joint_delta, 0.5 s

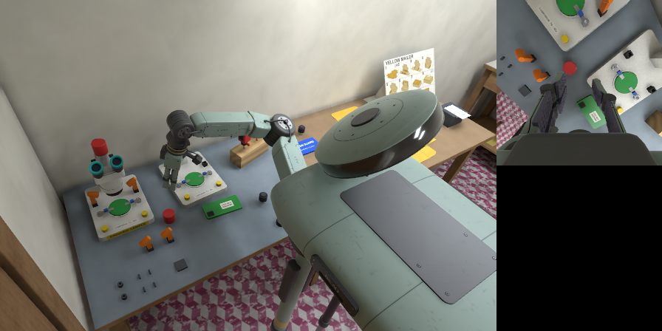R joints 23 102 -69 107 -79 96 -145, 631 276 193, 13 16 -98, 80 -60 0, 44. Torso joints 621. Base. Camera -162 492 1036, 60 -40 -69, -50 -86 6

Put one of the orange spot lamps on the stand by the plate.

R377497460499539530408500 B500500500
